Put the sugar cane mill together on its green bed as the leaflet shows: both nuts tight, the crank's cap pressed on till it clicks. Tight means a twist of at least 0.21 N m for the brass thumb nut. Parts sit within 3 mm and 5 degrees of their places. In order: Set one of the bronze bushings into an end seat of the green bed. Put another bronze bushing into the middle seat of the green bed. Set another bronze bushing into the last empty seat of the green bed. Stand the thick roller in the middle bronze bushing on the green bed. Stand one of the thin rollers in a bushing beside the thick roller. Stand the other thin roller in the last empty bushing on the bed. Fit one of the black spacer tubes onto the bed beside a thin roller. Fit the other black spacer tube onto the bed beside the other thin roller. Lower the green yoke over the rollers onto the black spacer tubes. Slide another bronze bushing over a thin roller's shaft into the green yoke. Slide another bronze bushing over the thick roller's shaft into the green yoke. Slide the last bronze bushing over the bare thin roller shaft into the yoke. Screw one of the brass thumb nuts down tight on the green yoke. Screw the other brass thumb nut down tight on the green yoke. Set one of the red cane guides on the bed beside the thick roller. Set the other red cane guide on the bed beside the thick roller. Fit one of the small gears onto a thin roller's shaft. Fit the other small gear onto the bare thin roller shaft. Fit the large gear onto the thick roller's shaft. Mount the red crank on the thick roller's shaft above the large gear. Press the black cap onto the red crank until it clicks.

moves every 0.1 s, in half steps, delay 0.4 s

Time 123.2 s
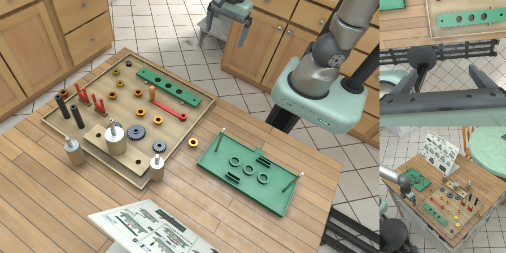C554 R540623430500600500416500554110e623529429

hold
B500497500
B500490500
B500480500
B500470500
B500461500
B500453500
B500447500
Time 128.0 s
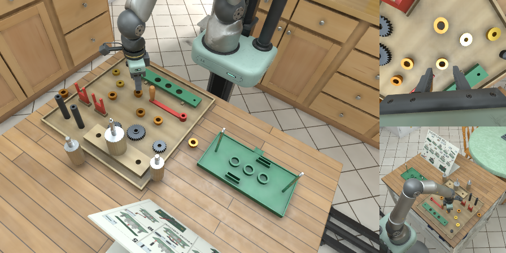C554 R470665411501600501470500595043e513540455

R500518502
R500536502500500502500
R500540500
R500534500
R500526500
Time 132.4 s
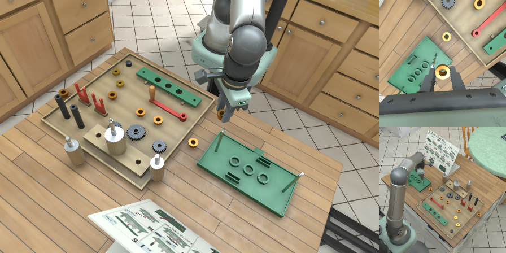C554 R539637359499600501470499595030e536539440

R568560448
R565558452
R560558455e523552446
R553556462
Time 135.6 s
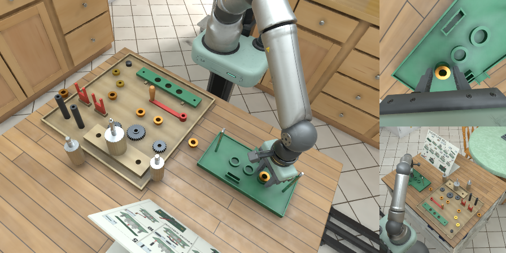C554 R575674332499600500470500595043e549567405

R436418536
R436418536
R432422535e466456558
R427430538
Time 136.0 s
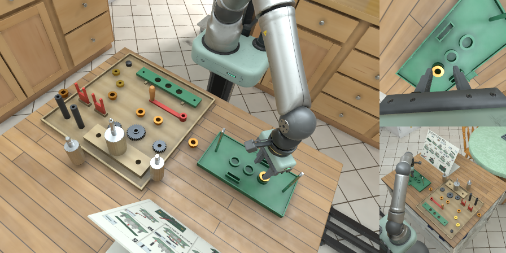C554 R569663335499600500470500595043e546560411

R418454545
R411482549
R409510549
R415534546
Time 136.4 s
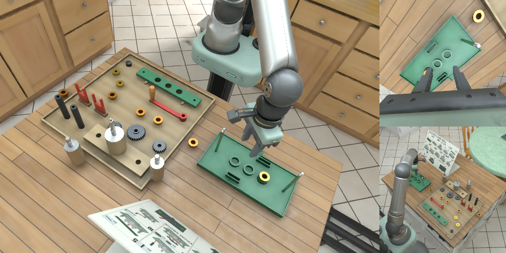C554 R554645343499600500470500595043e539548424

R436566534
R454590523500500500500
R466596518
R470588516
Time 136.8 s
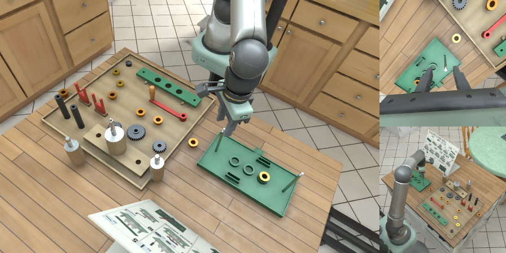C554 R535640354500600500470500595043e533542435

R480572510
R489554506
R498528502
R500508500
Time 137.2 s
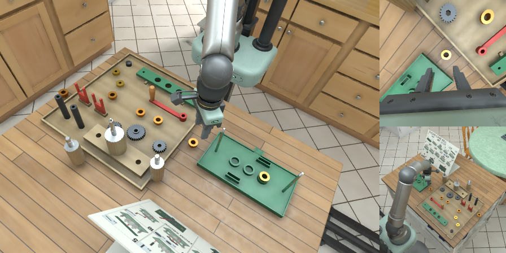C554 R524658360500600500470500595043e527545432

hold
hold
R500520500
R500538500e485518483
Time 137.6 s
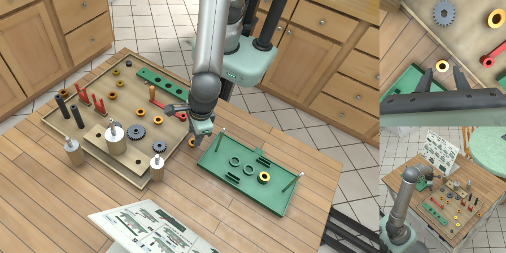C554 R521669362500600500470500595043e525549427

R500536500e485518483
R500524502e494512489
R500512500e499506494
R500504500e500502498
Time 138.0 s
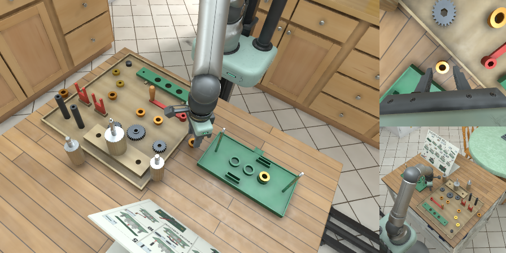C554 R521673362500600500470500595043e524550426

hold
hold
R500500500500500498460
R500500500500500498460
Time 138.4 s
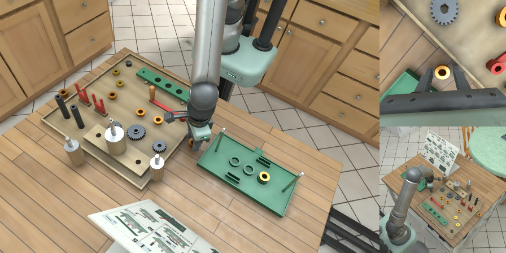C554 R521677362500600500470500595043e522553424

R500500500500500500460
hold
hold
hold
R500500500500500500469
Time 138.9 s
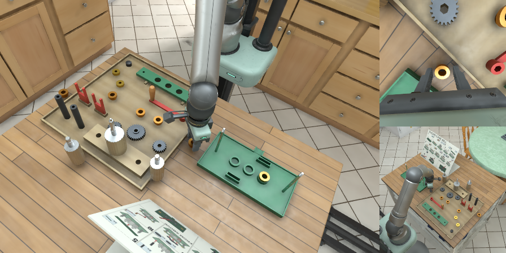C554 R521677362500600500470500595043e522553424

hold
hold
hold
hold
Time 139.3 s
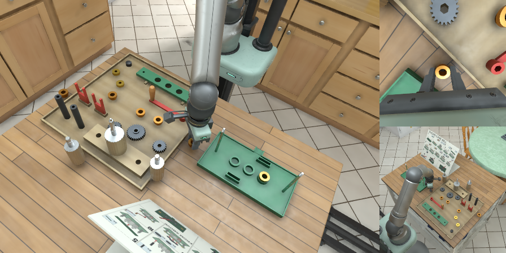C554 R521677362500600500470500595030e522553424

hold
R502470498
R507436495
R516412491
R523404488
R527398487
R529398486
R539408479
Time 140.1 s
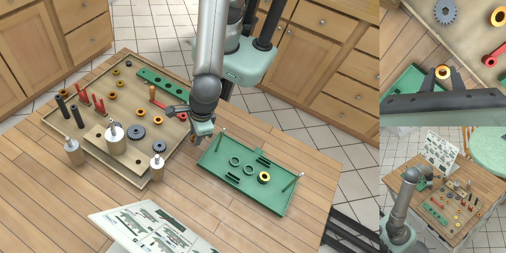C554 R522668361500600500470500595030e524550427

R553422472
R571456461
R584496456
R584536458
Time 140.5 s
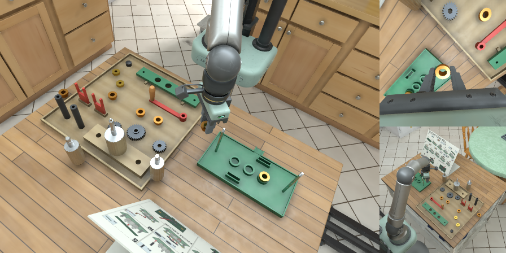C554 R528646358500600500470500595030e529542436

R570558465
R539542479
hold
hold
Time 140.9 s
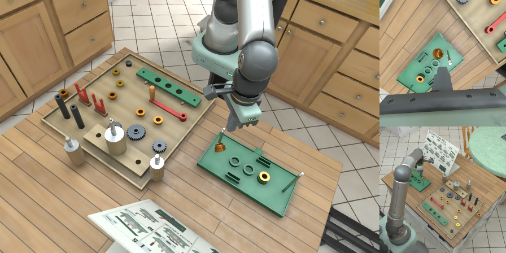C554 R544639349500600500470500595000e535543433

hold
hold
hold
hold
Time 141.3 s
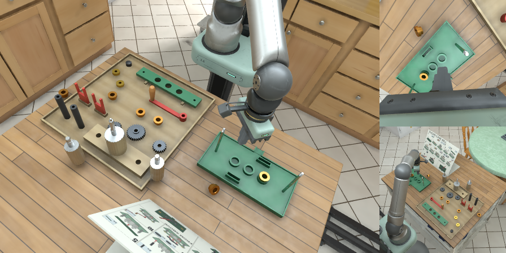C554 R551646346500600500470500595000e538547425

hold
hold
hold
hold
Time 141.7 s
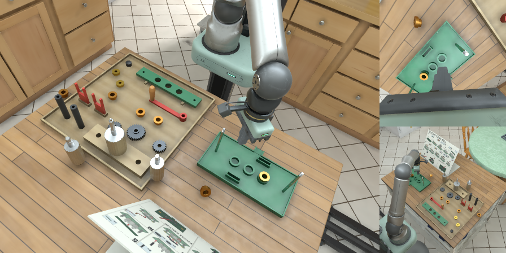C554 R551646346500600500470500595000e538547426

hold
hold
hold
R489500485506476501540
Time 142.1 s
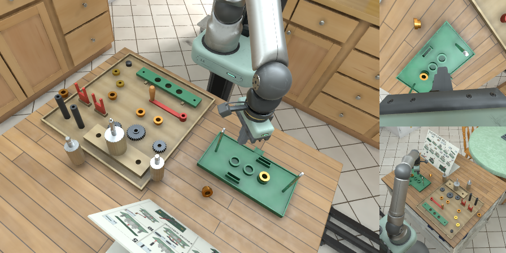C554 R551646346500600500470500595000e538547426

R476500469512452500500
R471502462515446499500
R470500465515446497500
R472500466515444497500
